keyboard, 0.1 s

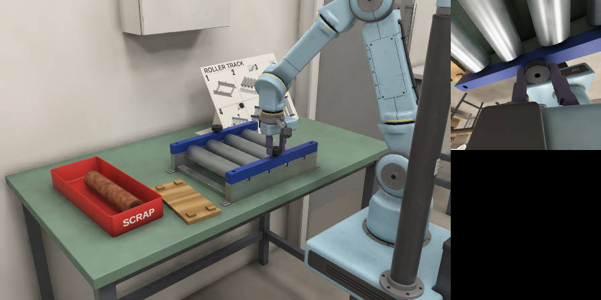R 128 477 1157, 0 100 0, 86 0 51, 34. Base. Camera 589, 0 38 93, 100 1 0

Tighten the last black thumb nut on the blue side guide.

> a1 w4 e12 x34
